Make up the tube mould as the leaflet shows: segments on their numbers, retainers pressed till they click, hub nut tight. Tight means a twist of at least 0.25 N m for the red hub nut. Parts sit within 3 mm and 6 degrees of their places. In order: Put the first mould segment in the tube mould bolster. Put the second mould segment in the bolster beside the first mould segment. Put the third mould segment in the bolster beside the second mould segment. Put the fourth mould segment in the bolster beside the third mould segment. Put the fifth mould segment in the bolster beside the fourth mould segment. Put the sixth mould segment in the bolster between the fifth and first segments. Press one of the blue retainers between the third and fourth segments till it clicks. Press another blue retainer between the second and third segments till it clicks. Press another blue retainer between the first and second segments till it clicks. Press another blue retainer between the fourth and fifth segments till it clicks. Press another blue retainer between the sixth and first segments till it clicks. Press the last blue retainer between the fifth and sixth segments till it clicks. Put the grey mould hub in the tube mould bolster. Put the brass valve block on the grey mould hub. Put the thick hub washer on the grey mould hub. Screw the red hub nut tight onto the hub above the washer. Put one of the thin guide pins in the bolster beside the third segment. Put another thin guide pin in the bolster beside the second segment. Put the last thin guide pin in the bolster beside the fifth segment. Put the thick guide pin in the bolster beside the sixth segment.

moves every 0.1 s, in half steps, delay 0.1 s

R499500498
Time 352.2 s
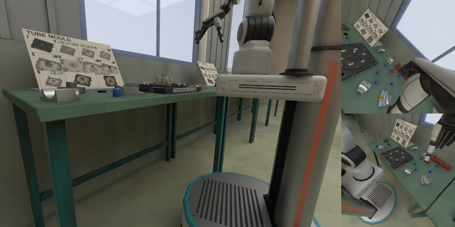C512 R562438545500600499406500534136t521485675i530648677m506649678r482650673l460647646e584364437

R499504498
R499514498e500514500
R500528500e500532500
R500540500e500542500
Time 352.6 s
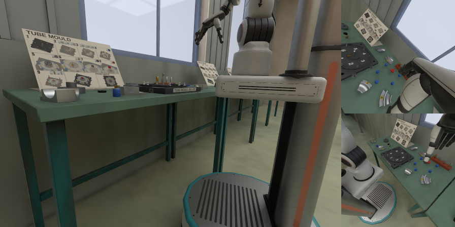C512 R562440545500600499406500534136t521485675i530648677m506649678r482650673l460647646e584365437

R499550498e500542500
R499550498e500540500
R499542498e500540500
R499536498e500540500
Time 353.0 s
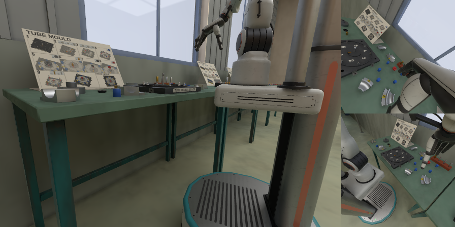C512 R562451545500600499406500534136t521485675i530648677m506649678r482650673l460647646e584374437

R499538498e500540500
R500540500e500540500
R500538500e500540500
R501536497e500540500
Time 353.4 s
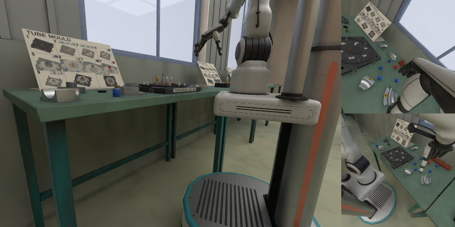C512 R562459546500600499406500534136t521485675i530648677m506649678r482650673l460647646e584383437

R501536497e499540498
R499534498e500540500
R500526500e500538500
Re500522500
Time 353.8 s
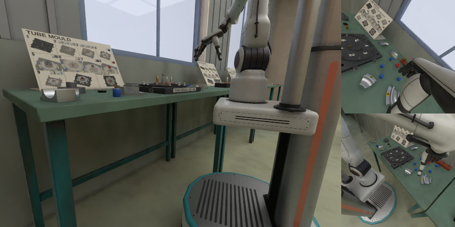C512 R562467545500600499406500534136t521485675i530648677m506649678r482650673l460647646e584392437

hold
hold
R499502498
hold
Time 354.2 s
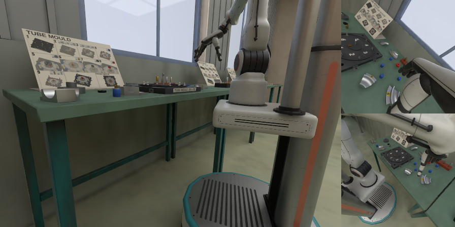C512 R562468545500600499406500534136t521485675i530648677m506649678r482650673l460647646e584394437

hold
Ri499500500m500493500r500499500
Ri496500500m500459494r500474501l501492504
Ri493500500m501425465r501432485l504456508
Ri493500499m503429440r503413443l509416484
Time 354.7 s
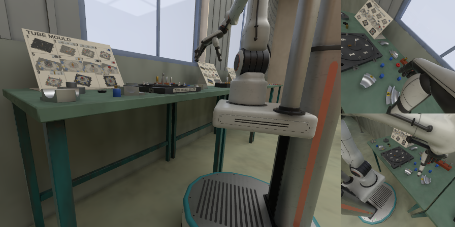C512 R562468545500600499406500534135t521485675i528648677m506634677r482642673l460645647e584394437

Rm504460439r503442428l509421443
Rm502488464r502480442l506461435
Rr501499476l502493461
Rm500499496l500503489
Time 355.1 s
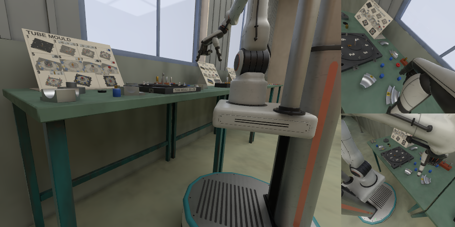C512 R562468545500600499406500534097t521484675i522643678m509563609r485557602l470553599e584394437

R496500498t500502500i500499500r500500498l501501495
R464498490t500507501i500494500
R429496481500502500500t500512501i500491500r500500499
R398496471500506500500t500515501i500492499
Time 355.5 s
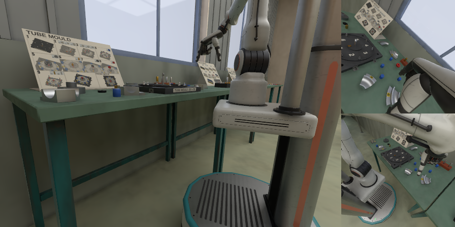C512 R559468545500600499406500534092t522487676i522639679m509562605r486557594l470556586e584394436

R380498463503508501500t500513500i500491499
R376502457501508502500t500512500i500489500
R378502453502510503500t500512500i500488500
R380502449502514503500t500503500i500497500
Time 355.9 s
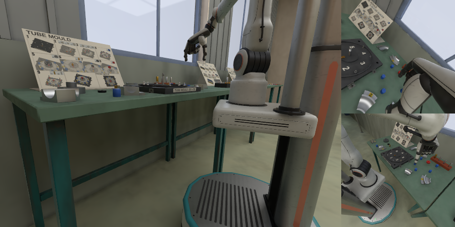C512 R535468537501600498408502539068t522505676i522626678m509562605r486557594l470556585e584394428

R380504444502518503500t500513500i500488500m500500497r500500497l500500497
R386506440502520503500t500502500i500497500m500501500r500501500l500500499
R394504437503520505500t500504500m500500501r500500501
R407504438502520506500
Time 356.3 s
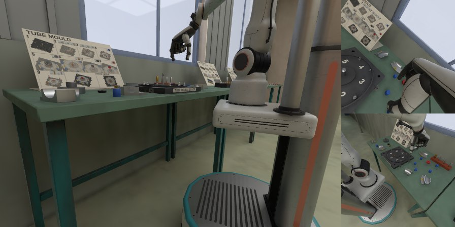C512 R509470526502600498414503551050t522516677i522614678m509562604r486557592l470556583e588395423

R418504440501520504500
R426506442501522504500
R432506443501522504500
R438508441501522504500
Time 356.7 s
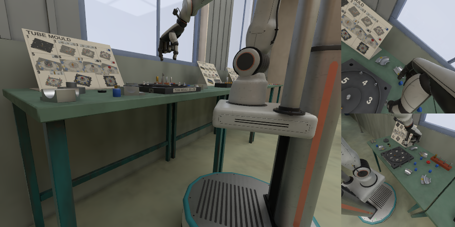C512 R491471512501600499423502564052t522516677i522617678m509562606r486557594l470556584e592395423

R442510440501522502500
R443510435501526502500
R443510430498530501500
R442512419498534501500
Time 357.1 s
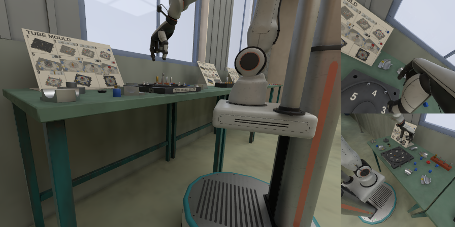C512 R478473499501600500436500577052t522516677i522617678m509562606r486557594l470556584e592395426

R442516409498540501500
R444520397498546501500
R449524390497550499500
R455526381497554499500
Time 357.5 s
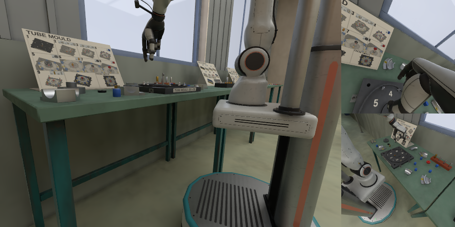C512 R465477479500600501463499593052t522516677i522617678m509562606r486557594l470556584e583394431

R462528378496558498500
R471532377496560498500
R479536377496560498500
R487542375494560499500
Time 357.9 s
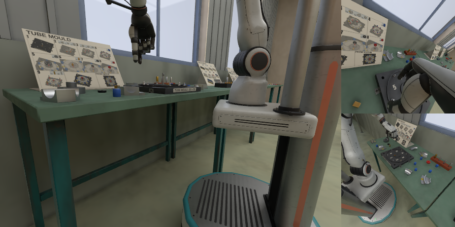C512 R457482453499600502506498600052t522516677i522617678m509562606r486557594l470556584e562397429

R494546378493560497500
R500552384493558497500
R504560393493554497500
R507566418493542497500
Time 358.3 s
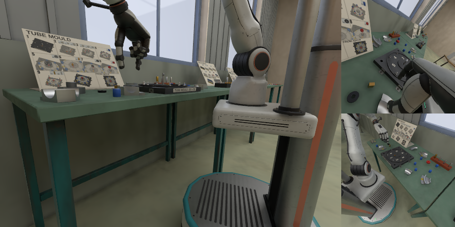C512 R455492426499600503550498587052t522516677i522617678m509562606r486557594l470556584e541406420

R505566448494526499500
R505542475494514499500
hold
R502500503
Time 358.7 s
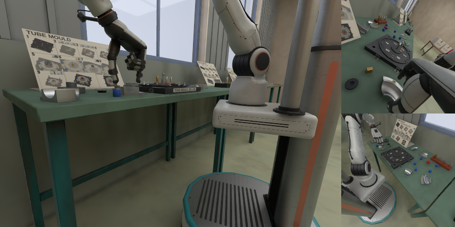C512 R456505413501600503568497573052t522516677i522617678m509562606r486557594l470556584e532413414

hold
hold
hold
hold
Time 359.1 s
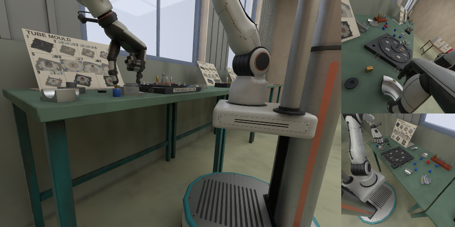C512 R456505413501600501568499573052t522516677i522617678m509562606r486557594l470556584e532413415

hold
R503496501
R504496502
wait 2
R503498501
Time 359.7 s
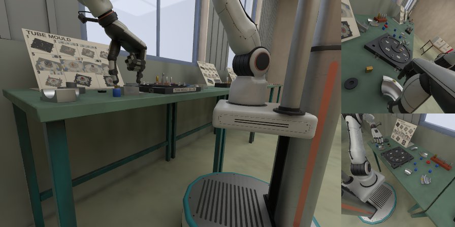C512 R456505413501600501568499573052t522516677i522617678m509562606r486557594l470556584e532412415

hold
R503504501t500504500i500495500
R503516505498500501500
R503526505t500504500i500495500
R503528505t500504500i500495500
R503526501t500504500i500495500
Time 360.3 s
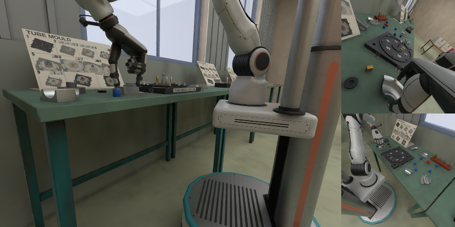C512 R456508413501600500568499573046t522519677i522612678m509562606r486557594l470556584e532413415

R503520501t500504500i500495500
R501510502t500504500i500495500
Rt500504500i500495500
Rt500505500i500495500
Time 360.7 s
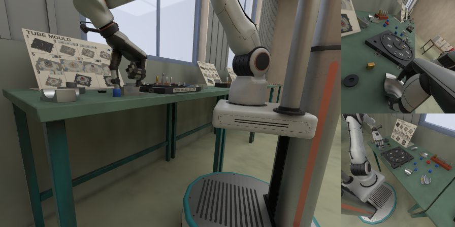C512 R456512414501600500568499573039t522524677i522607678m509562606r486557594l470556584e530414415

Rt500505500i500494500
Rt500505500i500494500
Rt499500500i500494500
Ri500493500
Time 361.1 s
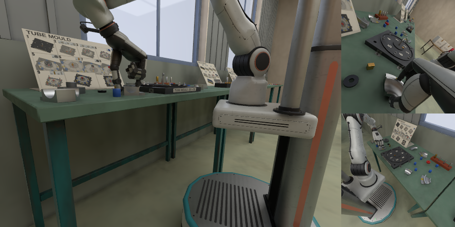C512 R456512414501600501568499573033t522529677i521604679m509562605r486557594l470556584e530414415

Rt500499500i500492499
Rt501512498i501487497m500500499r500500498l501500499
R502498499t502525495i503475494m500500496r500500496l501501496
R506484505498504501500t503537490i505464489m500500495r500500496
R517458518498514501500m500500495r500500496l501501496
R533438538498530501500t503536490i505465489m500500495r500500496l501501497
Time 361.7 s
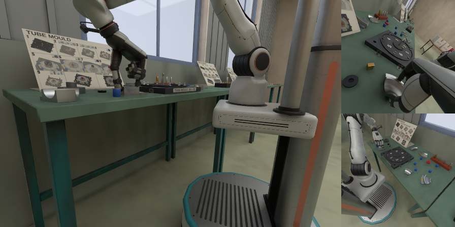C512 R457512414501600501569499572030t521530677i521601678m509562602r486557590l470556581e531413415

R556434561498548501500m500500496r500500496l501501497
R570446578500562500500m500500496r500501496l500501497
R578458585499568498500m500500496r500501496l500500497
R579470587501570497500m500500496r500501496l500501497
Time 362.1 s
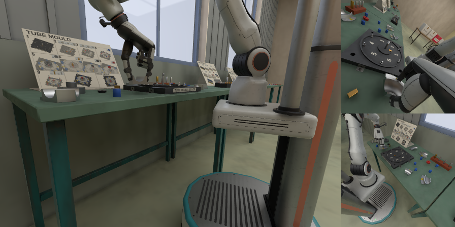C512 R467501426499600500589501546029t521531676i521601678m509562596r486557586l470558577e538407423

R578476585501570497500m500500496r499501496l500501497
R579478587501570497500
R579482587499570496500m500502497r499502498l500501498
R578484585499568496500
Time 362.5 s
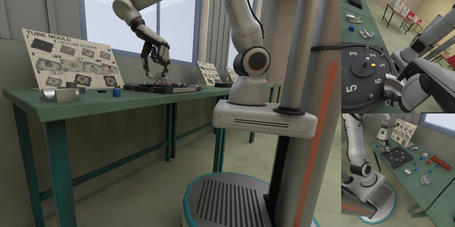C512 R483496444499600499600501495029t522531676i521601678m509562591r486558581l469559573e550401434

R575488582501566497500
R567494573501560497500r500502499
R554502558501548497500
R536504538501530497500
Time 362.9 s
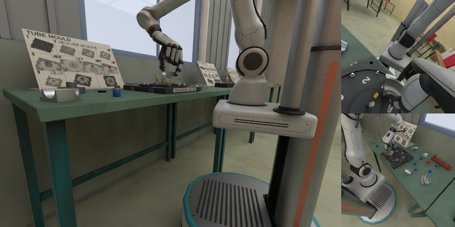C512 R499495462499600499585500447030t522531676i521601678m509564589r486560580l469560572e560398440

R518500516501514497500
hold
hold
R500494500502498499500
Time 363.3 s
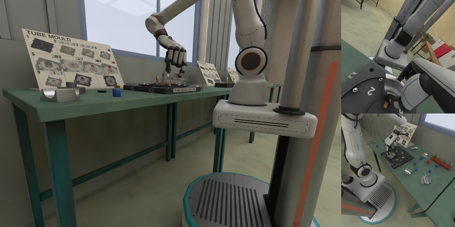C512 R503496467500600499576499435030t522531676i521601678m509564589r486561579l469560572e562397442

hold
R502494499
hold
hold
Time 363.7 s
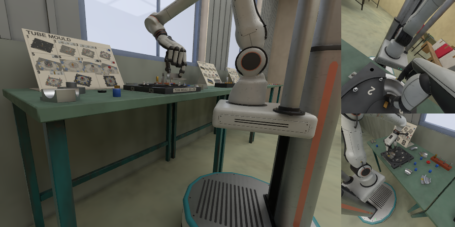C512 R503497467501600500577499436030t522531676i521601678m509564589r486561579l469560572e562398442

hold
R501496497499500498500
R499500496499500496500
R499512496
R499520498
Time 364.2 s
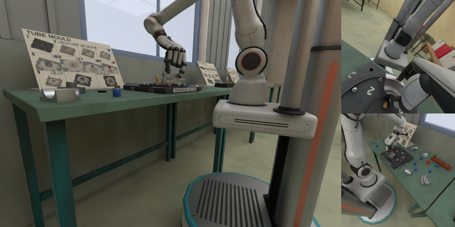C512 R503497466502600500577498436030t522531676i521601678m509564589r486561579l469560572e561398442

R499520503
R498514504
R499512503
R501512502
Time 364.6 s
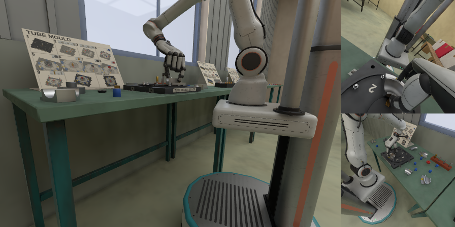C512 R502503466503600500577498436030t521531676i521601678m509564589r486561579l469560572e558399443

R503510501
R502508499
hold
hold
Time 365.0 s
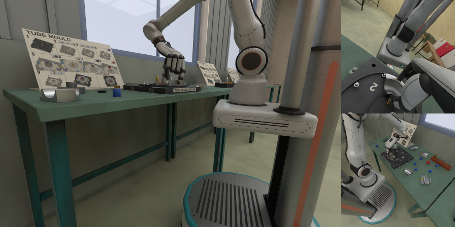C512 R502505467502600501577499436030t522531676i521601678m509564589r486561579l469560572e558399443

R501496502
R501482502
R503456501
R503436498
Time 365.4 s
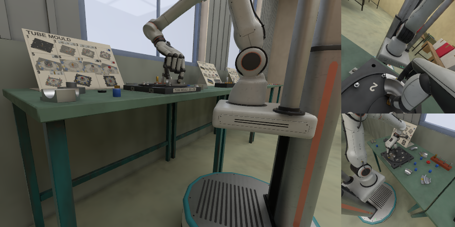C512 R502503467502600500577498436030t522531676i521601678m509564589r486561579l469560572e558399443

R503450498
R502480499
Rt501535490
hold
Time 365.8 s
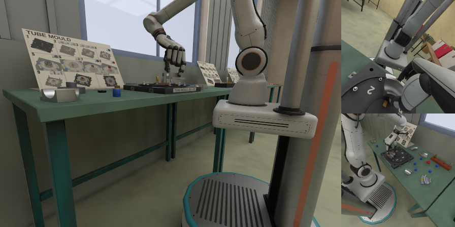C512 R502496467502600500577498436030t522531676i521601678m509564589r486561579l469560572e560398442

hold
R503492498
R503492498501502502500
R503498498
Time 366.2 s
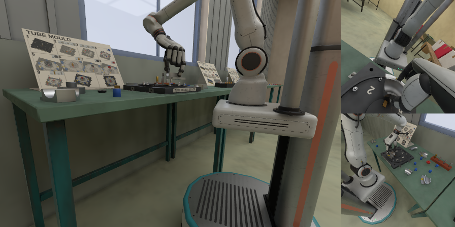C512 R502496466502600500577498436030t520531676i521601678m509564589r486561579l469560572e560398442

R504504499500500500500
R504514499
R503520501
R500518500
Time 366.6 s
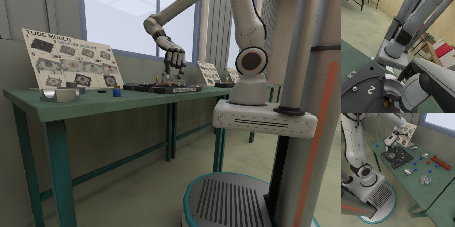C512 R502499466502600500576499436030t520531676i521601678m509564589r486561579l469560572e560398442

R498514504
R499514503
R501514502
R500510500t504535490
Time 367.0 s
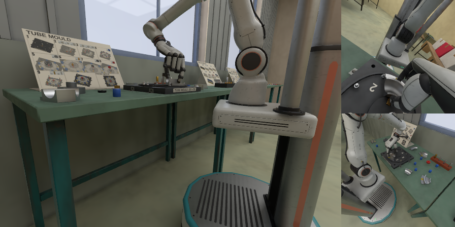C512 R502504467502600500576498436030t520531676i521601678m509564589r486561579l469560572e558399443

R500506500
hold
hold
R501506502t502526494i504473493
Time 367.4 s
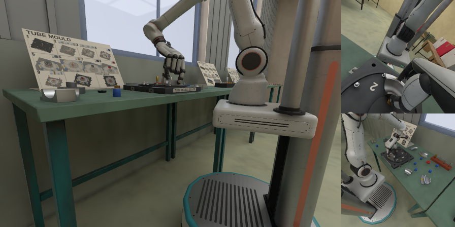C512 R502505467501600501576500435030t521531676i521601678m509564589r486561579l469560572e558399443

R501504502t501509499i501490499
R503496501t500499500i499500500
R504488502t500498500i500500499
R513468515499498496500t500499500i500501500
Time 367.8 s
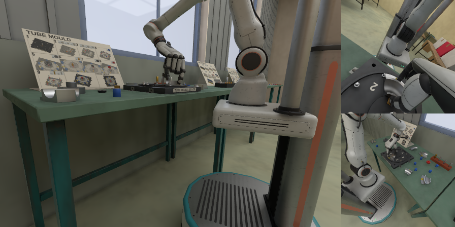C512 R502505467501600501577500436033t521530677i520603679m509564589r486561579l469560572e558399443

R527454532502494496500t500498500i501501500
R552468562507490495500t500495500i500505500m500499502r500499502l500499502
R573490586509486492500t500490500i500510500m500499508
R584500598510484490500t501488500i500512500m500497510r500497508l501497507
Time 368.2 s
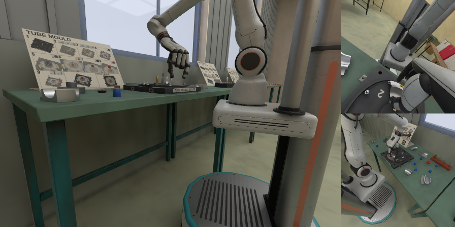C512 R510498477503600504580500440038t520526676i521607678m509563590r486560581l469559573e562398443

R585502599513484491500m500499510r500498505l501498504
R584506598513484491500m500500508r500496506l501498507
R583510601513482491500t500499500r500498505l501499506
R583512601513482491500m500501503l501499506
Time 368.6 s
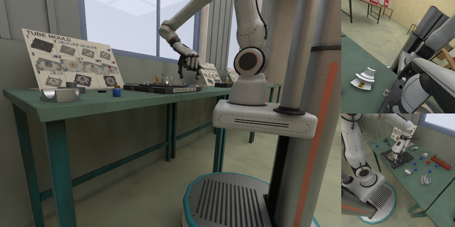C512 R528499499507599511587500451052t521516676i521617678m509561603r486556588l469556580e567397444

R579516591513484491500r500500503l500500503
R566524576512488492500r500501502l500500501
R549530558511490495500r500501502
R526518531
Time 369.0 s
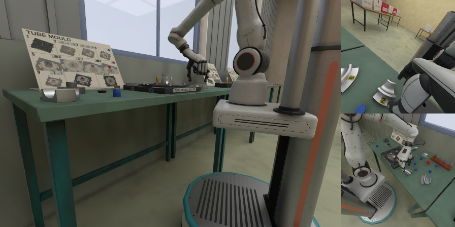C512 R543503518509598519592499460053t521516676i521617678m509562605r486556592l469555584e569397446

R510506510505498497500
hold
hold
hold
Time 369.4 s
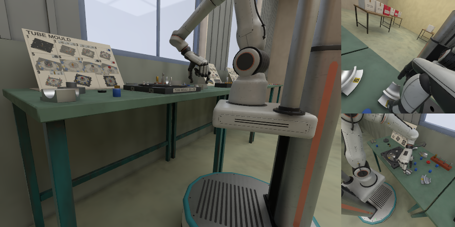C512 R545505521510597522592499461053t521516676i521617678m509562605r486557593l469555584e569397447

hold
hold
R501500497
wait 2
R500498500
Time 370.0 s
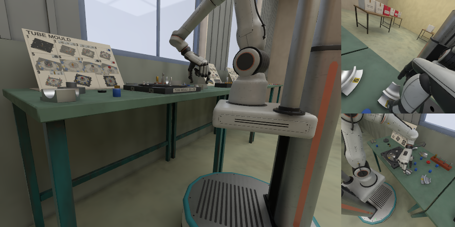C512 R545505521510597522592499461053t521516676i521617678m509562605r486557593l469555584e569397447

hold
R500502500t500503500i500498500
R499512503t500505500i500496500
R501522504t500505500
R501528504t500505500i500495500
R499528503t500504500i500495500
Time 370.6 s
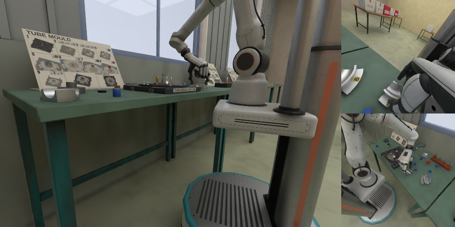C512 R545508521510597522592499461047t521520676i521614678m509562605r486557593l469555584e567397448

R500522500t500504500i500494500
R502514499t500504500i500494499
Rt500504500i500494499
Rt500504500i500494500
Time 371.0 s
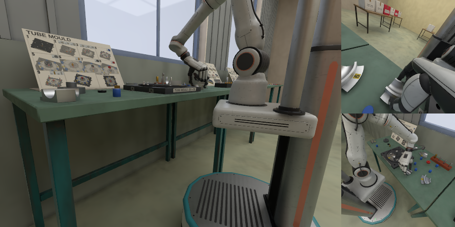C512 R545512522510597522592499461039t521524676i521607678m509562605r486557593l469555584e566398450

Rt500505500i500501500
hold
Rt499506500
hold
Rt499506500
hold
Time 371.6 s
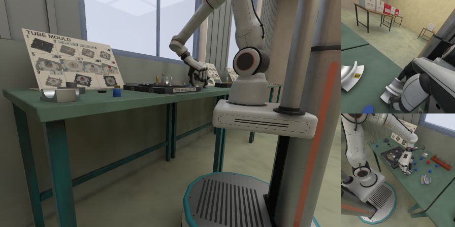C512 R545512522509597522592500462036t522527677i521607678m509562605r486557593l469555584e566398450

R503502498t500506500
R501496497499498498500
R488472501499484498500t499506499
R475448505499468498500t500506499i501495500
R458446509500448500500t501517496i502480497m500500497r500501497l501500497
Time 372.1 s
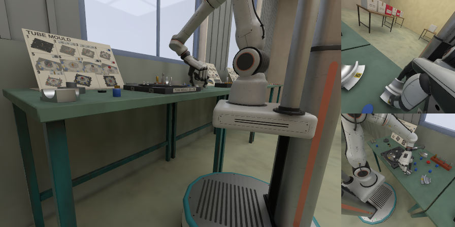C512 R544510522508597522594500466032t522533677i521609678m509562605r486557593l469555584e567398448

R447456512502434499500t502520495i503477496m500500495r500500496l501501496
R447468507502428499500t501519495i502480495r500500496
R448472506500426500500t499491503i498507502m500500504r500500503l500500503
R452478504501426502500t498488505i497509504l500499504
